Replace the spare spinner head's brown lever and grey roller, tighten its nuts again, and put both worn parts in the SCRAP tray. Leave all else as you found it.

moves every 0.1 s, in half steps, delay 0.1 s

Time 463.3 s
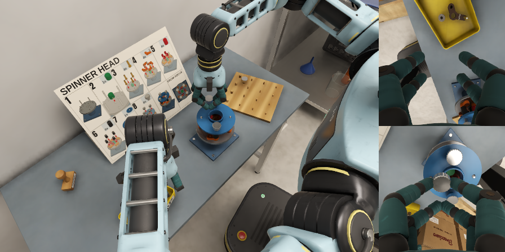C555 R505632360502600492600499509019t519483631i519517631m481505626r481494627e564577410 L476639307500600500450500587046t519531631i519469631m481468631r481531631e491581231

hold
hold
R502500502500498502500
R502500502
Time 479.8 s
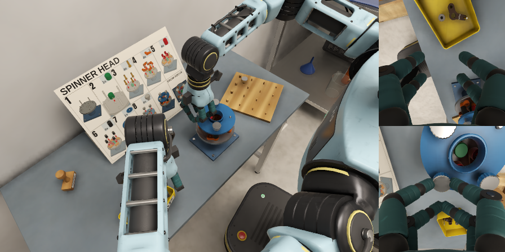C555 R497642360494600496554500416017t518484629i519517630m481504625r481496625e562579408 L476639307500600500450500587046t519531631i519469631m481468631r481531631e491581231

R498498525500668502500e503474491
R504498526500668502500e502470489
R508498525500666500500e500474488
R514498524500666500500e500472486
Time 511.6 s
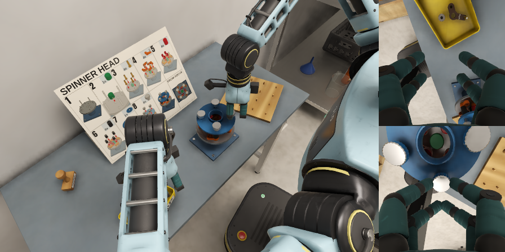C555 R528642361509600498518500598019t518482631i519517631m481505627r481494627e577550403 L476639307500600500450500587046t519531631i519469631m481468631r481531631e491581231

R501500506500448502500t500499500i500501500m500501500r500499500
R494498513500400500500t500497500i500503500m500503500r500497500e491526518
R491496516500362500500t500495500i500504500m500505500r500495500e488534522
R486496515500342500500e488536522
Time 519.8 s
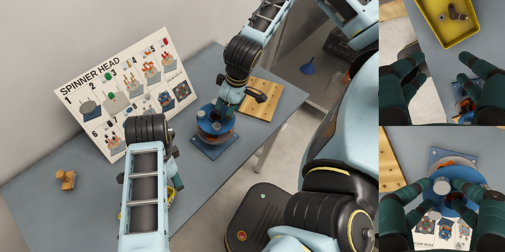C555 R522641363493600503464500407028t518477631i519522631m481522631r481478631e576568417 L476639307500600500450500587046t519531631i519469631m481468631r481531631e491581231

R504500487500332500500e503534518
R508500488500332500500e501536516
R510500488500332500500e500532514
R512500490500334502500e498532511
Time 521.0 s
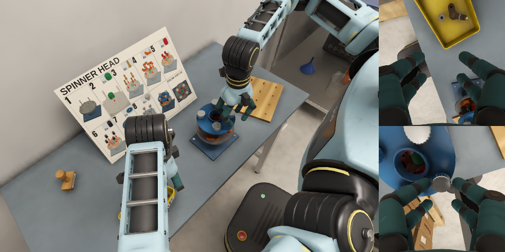C555 R526642358504600492589500545029t518477631i519522631m481523631r481478631e574580420 L476639307500600500450500587046t519531631i519469631m481468631r481531631e491581231

R502500500
hold
Rt500505500i500496500m500495500r500505500
hold
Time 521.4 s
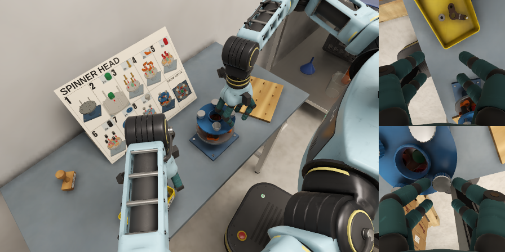C555 R526642358504600493588500547029t518477631i519522631m481523631r481478631e574580420 L476639307500600500450500587046t519531631i519469631m481468631r481531631e491581231

R504498499500502500500i500496500m500495500r500505500
Rt501500500i500496500m500495500r500505500
R502498500500512500500t500517493i500475489m500475489r500525488
R496500499500552500500t500533480i500455467m500456467r500544466
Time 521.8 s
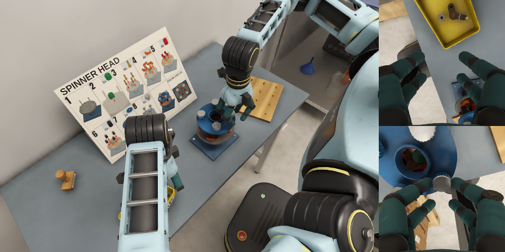C555 R526642358504600493589500546022t519481631i519519631m481517631r481484631e574580420 L476639307500600500450500587046t519531631i519469631m481468631r481531631e491581231

R487500496500600500500t500542468i500448446m500452448r500548447e499488496
R482500499500638500500t500538473i500450453m500462461r500538461e501480496
R480498501500658502500t501537475i500450454m500462463r500537464e503474495
R479498508500664502500t500537474i500450453m500462462r500537463e503472493
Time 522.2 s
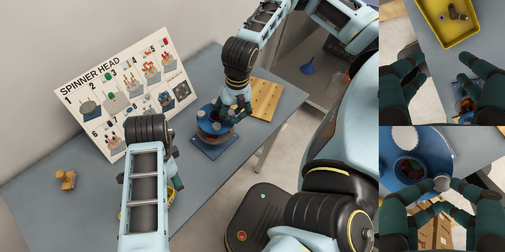C555 R524642357501600492600500508017t518484629i519517630m481505626r481496625e574579419 L476639307500600500450500587046t519531631i519469631m481468631r481531631e491581231

R482498511500666502500e503474493
R485498517500666502500e505470493
R487498520500666502500e505468491
R492498524500668500500e504466489
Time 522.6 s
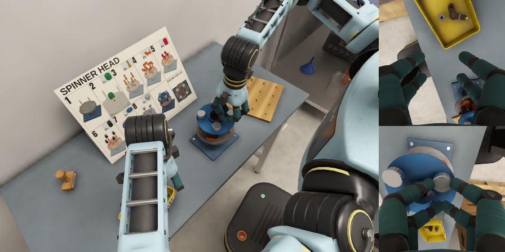C555 R520642359494600495561500421017t518484629i519517630m481505626r481496626e574574418 L476639307500600500450500587046t519531631i519469631m481468631r481531631e491581231

R498498525500668500500e502468487
R502498526500668500500e502468486
R508498525502666500500e502468486
R514498522502666502500e502470486
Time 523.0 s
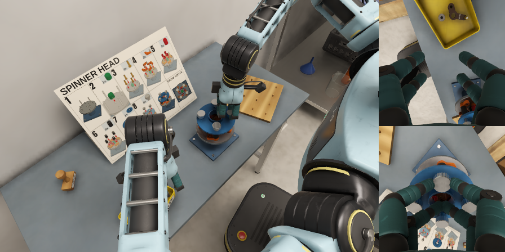C555 R520642363493600502477500403017t518484629i519517630m481505626r481496626e575569416 L476639307500600500450500587046t519531631i519469631m481468631r481531631e491581231

R518498519502666500500e501470484
R521498517500666500500e503470483
R524498512500666500500t501537475m500462463e503470483
R527498505500668500500e503470483
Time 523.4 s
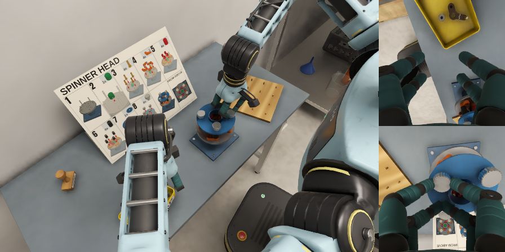C555 R522642366497600507410500457017t518484629i519517630m481505626r481496626e575564414 L476639307500600500450500587046t519531631i519469631m481468631r481531631e491581231

R529498501502668500500e501472482
R528498495500668498500e501472480
R525498490500666498500e503470479
R522498484500666500500e502470477
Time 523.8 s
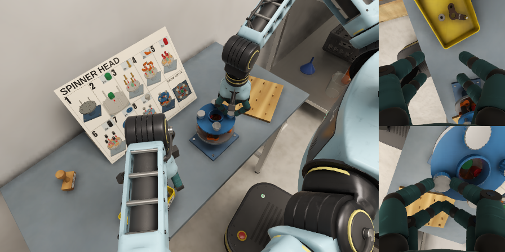C555 R526642366504600507410500543017t519484629i519517630m481505626r481496626e576559411 L476639307500600500450500587046t519531631i519469631m481468631r481531631e491581231

R517500481500666500500e502470475
R513500480500666500500e503468473
R508498478500660500500e503468473
R505498483500618500500e503476479
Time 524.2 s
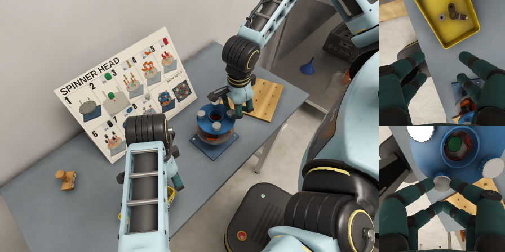C555 R529642363508600502477500597017t519484629i519517630m481505626r481496626e576554407 L476639307500600500450500587046t519531631i519469631m481468631r481531631e491581231

R503498491498570500500e502488487
hold
Rt500537476m500463463r500537464
hold
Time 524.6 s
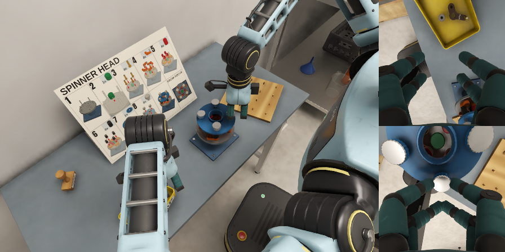C555 R529642361508600499517500598017t519484629i519517630m481505626r481496626e577552405 L476639307500600500450500587046t519531631i519469631m481468631r481531631e491581231

R502498502500500500500
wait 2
Rt500529484i500458469m500469475r500530476
R503498504498490500500t500511496i500483493m500488493r500512493
R499498508498448500500t500499500i500501500m500501500r500499500
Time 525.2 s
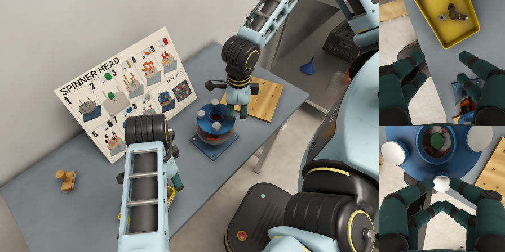C555 R529642361508600499517500598017t519483630i519517630m481505626r481496626e577552405 L476639307500600500450500587046t519531631i519469631m481468631r481531631e491581231

R492496514500400500500t500497500i500503500m500503500r500497500
R488494514500362500500t500497500i500504500m500503500r500497500e487532518
R486494513500342500500e487532517
R488496510500336500500i500501500m500503500r500497500e491530518
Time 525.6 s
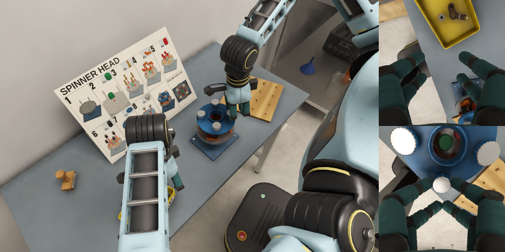C555 R527642363508600502468500595024t519480630i519520631m481508627r481492626e575556408 L476639307500600500450500587046t519531631i519469631m481468631r481531631e491581231

R489498508500334500500i500501500m500509502r500491502e493530519
R491500508500334500500t500499501m500511504r500489504e496530521
R491500506500334500500m500510504r500489504e498530523
R490500504500334500500t500499501m500507503r500492503e500530522
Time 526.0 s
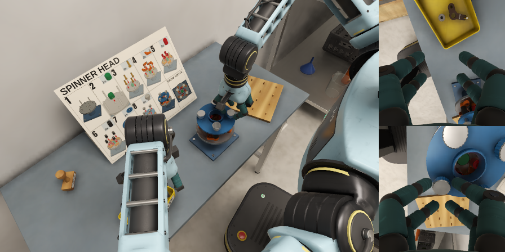C555 R525641364504600508406501535027t519479631i519522631m481516629r481484629e574561411 L476639307500600500450500587046t519531631i519469631m481468631r481531631e491581231

R489500498500334500500t500499500i500501500m500504501e502530522
R489500496500332500500m500503500r500497501e504530524
R490498492500332502500m500502500e504530522
R492498491500332500500e504532524
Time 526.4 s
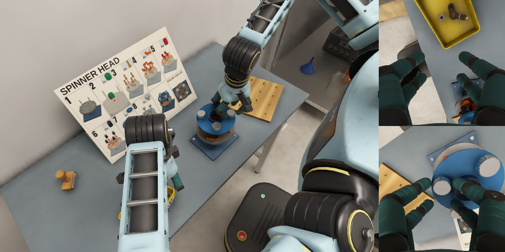C555 R523642364496600507414501449028t519478631i519522631m481522631r481479631e575566414 L476639307500600500450500587046t519531631i519469631m481468631r481531631e491581231

R496500489500334500500e504532522
R498500488500334500500e504534522
R502500487500334500500e506534521
R504498487500334502500e503534518
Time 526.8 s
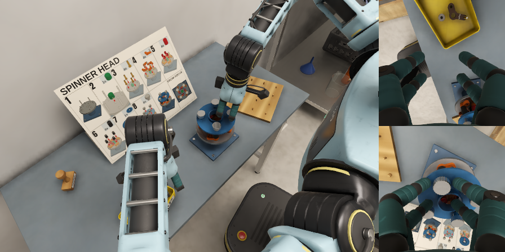C555 R521642362492600502486500401029t519478631i519522631m481522631r481478631e575570418 L476639307500600500450500587046t519531631i519469631m481468631r481531631e491581231

R508500488500334502500e503534516
R510500488500332500500e500532512
R512500490500332500500e495532507
R514500487500332500500e493530505
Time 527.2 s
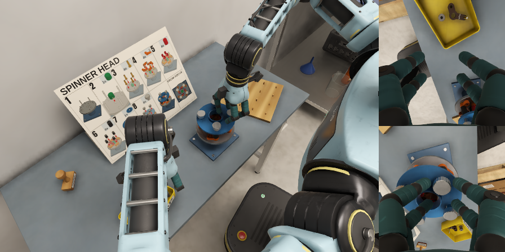C555 R522642360494600495569500427029t519478631i519522631m481522631r481478631e576575420 L476639307500600500450500587046t519531631i519469631m481468631r481531631e491581231

R516502487498334500500e488530500
R520504488500334500500e488528500
R523504492498342500500e492524501
R520502497500382500500
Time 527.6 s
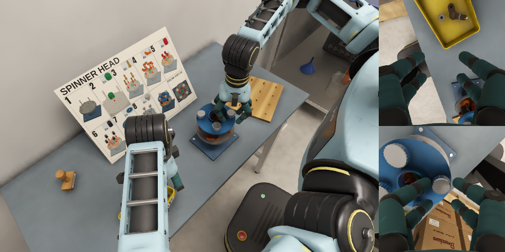C555 R525642358501600492600500508029t519478631i519522631m481522631r481478631e574580420 L476639307500600500450500587046t519531631i519469631m481468631r481531631e491581231

hold
R506500499500470500500
hold
hold
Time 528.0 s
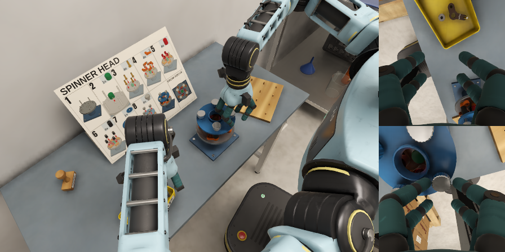C555 R526642358504600493589500546029t519478631i519522631m481522631r481478631e573581420 L476639307500600500450500587046t519531631i519469631m481468631r481531631e491581231

hold
R502498502500502502500t500504500i500496500m500496500r500505500
hold
R502498502500504502500t500504500m500496500r500505500
R502498502500512500500t500504500i500496500m500496500r500504500
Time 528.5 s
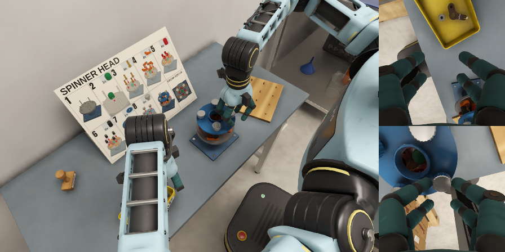C555 R526642358504600493588500547024t519480631i519520631m481520631r481481631e574581420 L476639307500600500450500587046t519531631i519469631m481468631r481531631e491581231

R496500499500552500500t500507498i500489497m500489497r500512496
R489500498500596500500t500525487i500464479m500465479r500536478e502488498
R484500499500634500500t500538474i500450456m500452456r500548455e501482496
R480498501500650502500t500539471i500449450m500458456r500541456e503474495
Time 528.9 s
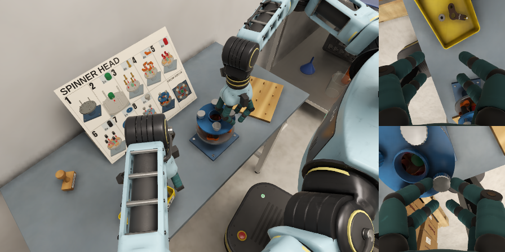C555 R525642357501600492598500519018t518483630i519517630m481506627r481496626e574579420 L476639307500600500450500587046t519531631i519469631m481468631r481531631e491581231

R481498505500658502500t500538474i500450453m500461462r500538462e503474495
R482498511500660502500r500537463e501474492
R484498515500660502500e501474492
R487498518500660500500t501537475i500450454m500462463e503472491
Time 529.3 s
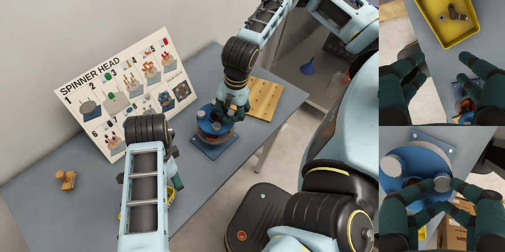C555 R521642358495600494580500440017t518484629i519517630m481505626r481497626e574575418 L476639307500600500450500587046t519531631i519469631m481468631r481531631e491581231

R492498522500660500500e502470489
R496498523500662500500t500536476i500450455m500462464r500537464e502470489
R502498524500662502500e502470487
R506498525500660502500r500536465e502470487
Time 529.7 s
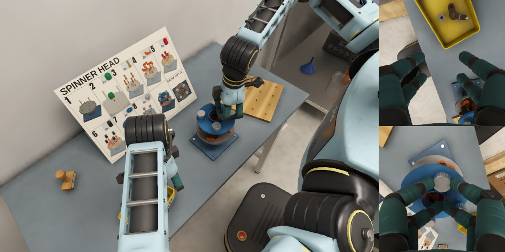C555 R520642362493600500507500400017t519484629i519517630m481505626r481497626e574571417 L476639307500600500450500587046t519531631i519469631m481468631r481531631e491581231

R510498523500660502500e502470486
R516498522500660500500e502472486
R519498517502660500500e502472486
R523498514500660498500e502474486
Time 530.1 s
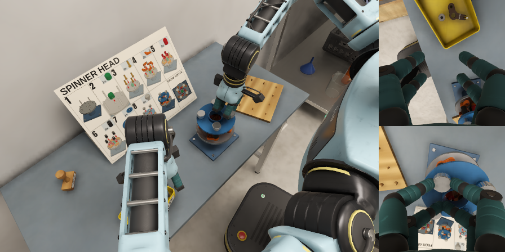C555 R521642365494600505437500423017t518484629i519517630m481505626r481497626e575567416 L476639307500600500450500587046t519531631i519469631m481468631r481531631e491581231

R524498510500660498500e501474484
R525498506500662500500e501474484
R526498500502662500500e501474484
R526498496500662500500e503472481
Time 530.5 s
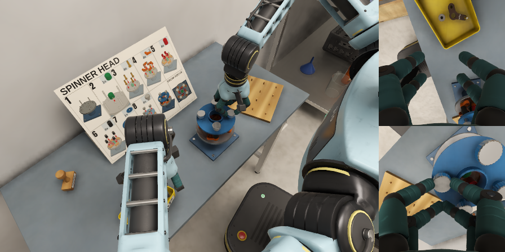C555 R525642366501600508400500508017t518484630i519517630m481505626r481497626e575562413 L476639307500600500450500587046t519531631i519469631m481468631r481531631e491581231

R523498492500660498500e503472481
R520498486500660498500e505470481
R517498483500660498500e502470477
R513498482500662500500e504468477
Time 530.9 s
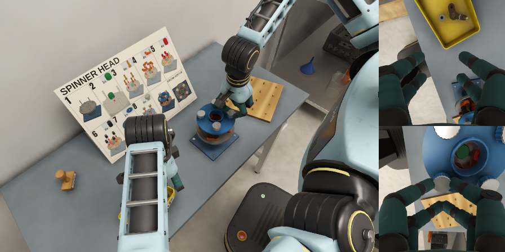C555 R528642364507600505441500581017t518484630i519517630m481505626r481497626e576557409 L476639306500600500450500587046t519531631i519469631m481468631r481531631e491581231

R508500478500662500500e506468475
R503498479500654500500e505468473
R502498486498614500500e504476479
hold
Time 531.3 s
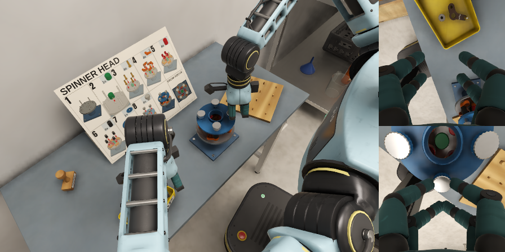C555 R528643361508600498521500598017t518484630i519517630m481505626r481497626e577552405 L476639307500600500450500587046t519531631i519469631m481468631r481531631e491581231

R504498497498528500500
hold
hold
hold
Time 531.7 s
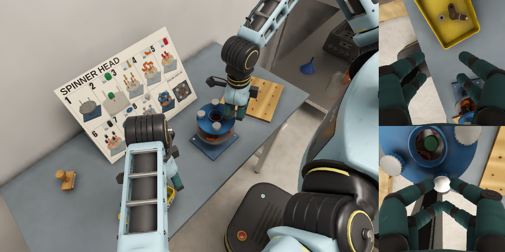C555 R528642360508600496540500592017t518484630i519517630m481505626r481497626e577552405 L476639307500600500450500587046t519531631i519469631m481468631r481531631e491581231

Rt501529484i499458469m500469475r500530475
R505498503500490500500t500510496i500483493m500488493r500512493
R502496510500448500500t500499500i500501500m500501500r500499500
R496496515500400500500t499497500i500503500m500503500r500497500e491528520
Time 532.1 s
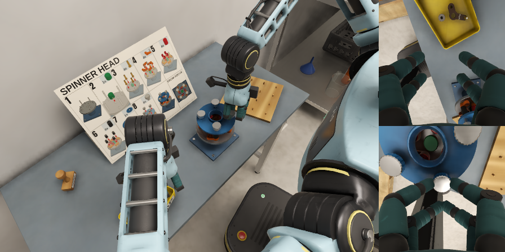C555 R528642360508600496539500592018t519483630i519517630m481506626r481496626e577552405 L476639307500600500450500587046t519531631i519469631m481468631r481531631e491581231

R493494517498360500500t500497500i500504500m500503500r500497500e488536524
R491496516498342500500r500498500e488536522
R490496514500336500500i500501500e489534520
R492498512500334502500i500501500m500507502r500491502e491532520
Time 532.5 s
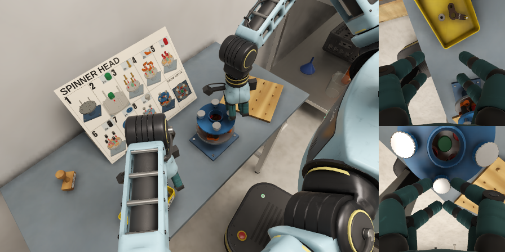C555 R527642363508600502469501595025t518479630i519521630m481509627r481493626e575557409 L476639307500600500450500587046t519531631i519469631m481468631r481531631e491581231

R492500510500332502500m500510503r500488503e493532519
R491500508500332500500t500499501i500501501m500511504r500488504e495530519
R491500506500332500500r500491503e497530519
R488500502500334500500t500499501m500505502e499530520
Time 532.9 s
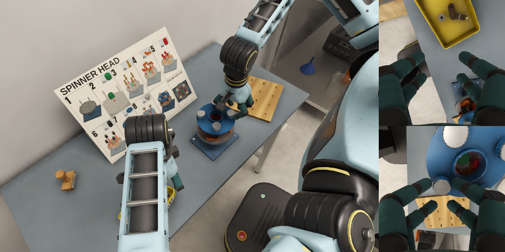C555 R525642364503600508406501535027t518478630i519522631m481518630r481482629e574562412 L476639307500600500450500587046t519531631i519469631m481468631r481531631e491581231

R488498500500334500500i500501500r500497501e501530520
R489498496500334500500r500498501e501530520
R491500493500334500500e504530522
R494500491500332502500m500501500e503530520
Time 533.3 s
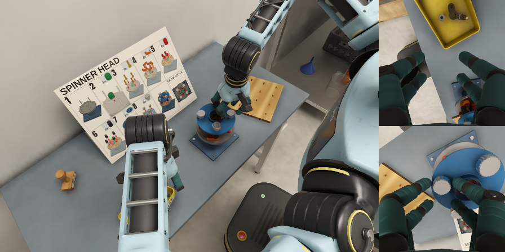C555 R523642364497600507414501449028t518478631i519522631m481522631r481478631e575566415 L476639307500600500450500587046t519531631i519469631m481468631r481531631e491581231

R496500489500332502500e503530518
R498498488500332502500e505532519
R500500488500334500500e503532518
R504500487500334500500e503534518
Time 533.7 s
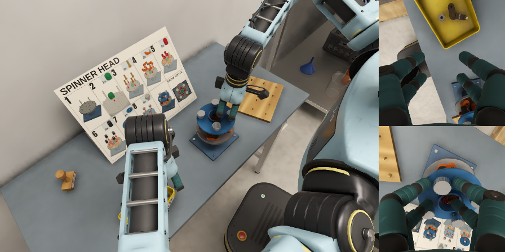C555 R521642362492600502486500401029t518478631i519523631m481522631r481478631e576571418 L476639307500600500450500587046t519531631i519469631m481468631r481531631e491581231

R508500486500334500500e500532514
R510500488500332502500e500532512
R512498490500332502500e500530510
R515498493500332502500e497528507
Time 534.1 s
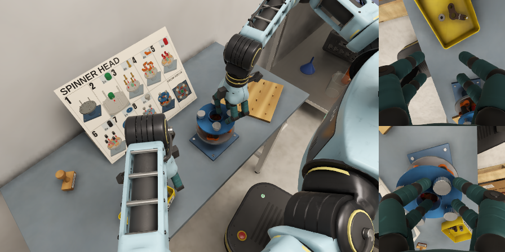C555 R522642360494600495560500420029t518478631i519523631m481522631r481478631e576575419 L476639307500600500450500587046t519531631i519469631m481468631r481531631e491581231

R517500491500334500500e492528503
R521504490500334500500e487526498
R523504492500334500500e487526498
R524504496500340500500e492524501
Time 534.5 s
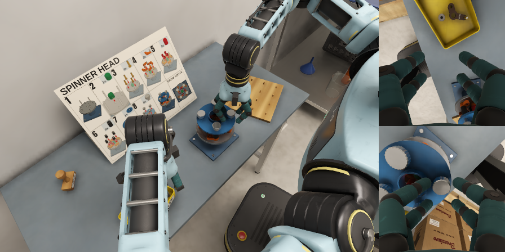C555 R524642359499600492600500496029t518478631i519523631m481522631r481478631e575579420 L476639307500600500450500587046t519531631i519469631m481468631r481531631e491581231

R518502501500382500500e494520501
R513500502498430500500e498510500
hold
hold
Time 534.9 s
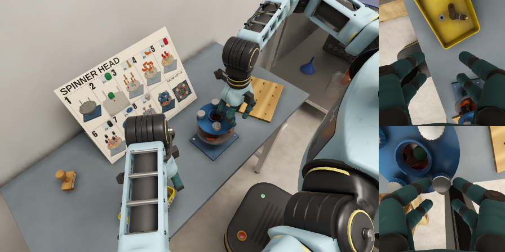C555 R527642358505600493577500564029t518478631i519523631m481522631r481478631e574582420 L476639307500600500450500587046t519531631i519469631m481468631r481531631e491581231

hold
hold
R502500500502502500500t500506500i500494500m500494500r500506500
Rt500506499i500493498m500493498r500507498
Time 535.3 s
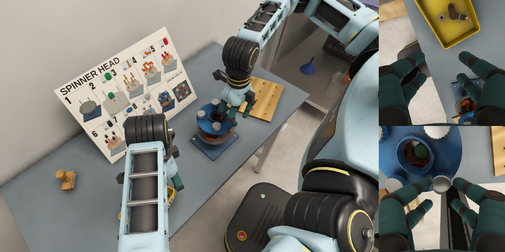C555 R527642358505600493576500565027t518479631i519522631m481522631r481478631e574582420 L476639307500600500450500587046t519531631i519469631m481468631r481531631e491581231

R502500500502504500500t500519492i500471487m500471487r500529487
Rt500532480i500455467m500455467r500545466
R502498500500504500500t500541469i500448447m500452450r500548449
R504498499500504502500t500539471m500461459r500539458
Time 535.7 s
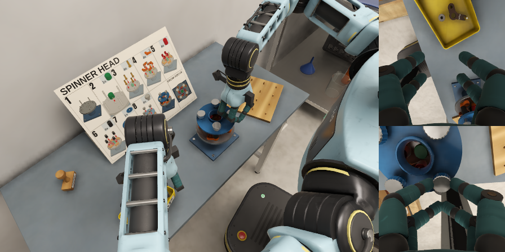C555 R527643358506600494577500564017t518484629i519517630m481505625r481496625e573582420 L476639307500600500450500587046t519531631i519469631m481468631r481531631e491581231

R504498501500504502500t500540471i500448447m500461458r500539458
R502498500500512502500i500448446
R497498496500552500500
R491498493500598500500
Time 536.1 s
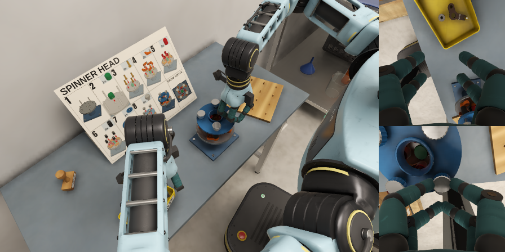C555 R527643358505600494581500558017t518484629i519517630m481504625r481496625e573582420 L476639307500600500450500587046t519531631i519469631m481468631r481531631e491581231

R485498495500634500500e502484498
R481498497500652502500e504476497
R480498501500660502500e503472495
R481498507500662502500e503474495
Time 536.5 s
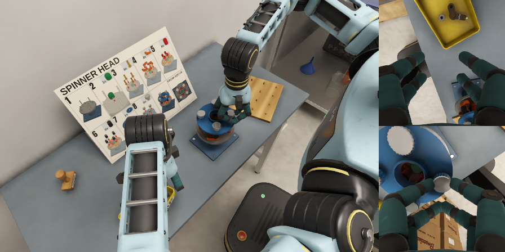C555 R523643357499600493599500487017t518484629i519517630m481504625r481496625e573579419 L476639307500600500450500587046t519531631i519469631m481468631r481531631e491581231

R482498511500662502500e503474493
R484498515498662500500e503472491
R487498518500662500500
R492498522500664502500
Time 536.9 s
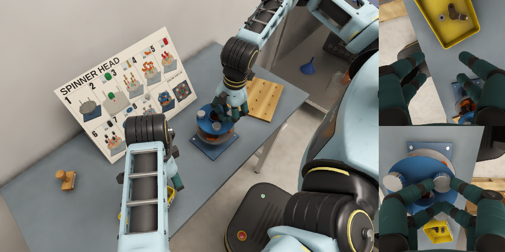C555 R520643359494600496555500416017t518484629i519517630m481504625r481496625e574575418 L476639307500600500450500587046t519531631i519469631m481468631r481531631e491581231

R496498525500664502500e502472489
R502498524500662502500e504470489
R506498525500662500500e504468489
R512498522500662500500e502470487
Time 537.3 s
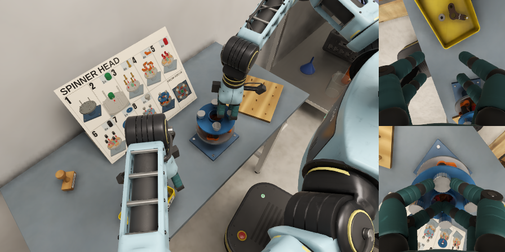C555 R520643363492600502471500404017t518484629i519517630m481504625r481496625e575570417 L476639307500600500450500587046t519531631i519469631m481468631r481531631e491581231

R516498520500662500500e502472486
R519498517502662500500e502472486
R522498512502662500500e502472486
R526498508500664500500e501472484
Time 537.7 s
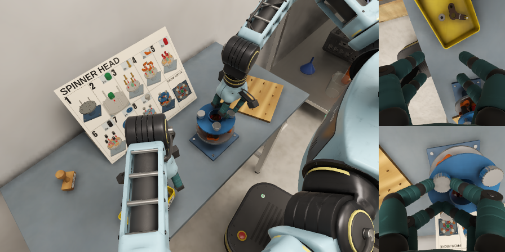C555 R522643366497600507408500460017t518484629i519517630m481504625r481496625e575566415 L476639307500600500450500587046t519531631i519469631m481468631r481531631e491581231

R527498503500664500500e504472485
R526498500500662500500e504472485
R525498494500662498500e503474483
R522498488500662498500e503472481
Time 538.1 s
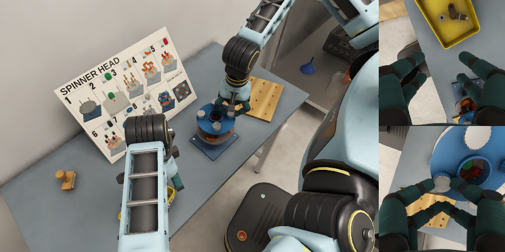C555 R526643366503600507410500544017t518484629i519517630m481504625r481496625e576561412 L476639307500600500450500587046t519531631i519469631m481468631r481531631e491581231

R520498484500664498500e503472479
R515498483500656500500e503472479
R510498486500614500500e502478486
R507498493498568500500
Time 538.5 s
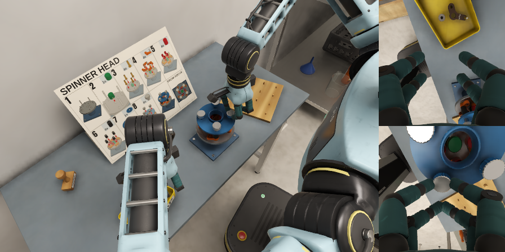C555 R528643363508600503471500596017t518484629i519517630m481504625r481496625e576557409 L476639307500600500450500587046t519531631i519469631m481468631r481531631e491581231

hold
hold
hold
R504498501500500500500
